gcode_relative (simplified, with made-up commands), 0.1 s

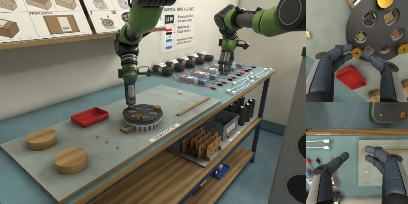R 298 -424 156, 0 0 -100, -8 100 0, 36, tips 0 -27 146, 12 26 147, -12 26 147. L 481 -6 78, 1 -2 -100, -76 65 -3, 20, tips 0 19 144, 12 -19 146, -12 -17 146. Base. Camera -129 582 425, 60 -71 -38, -76 -65 0

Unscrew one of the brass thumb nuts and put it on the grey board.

T1 G91 G1 X0.0 Y0.0 Z0.0 A0.0 B0.0 C0.0 S36.0
T2 G91 G1 X0.8 Y0.5 Z0.2 A0.2 B0.2 C-13.0 S18.5
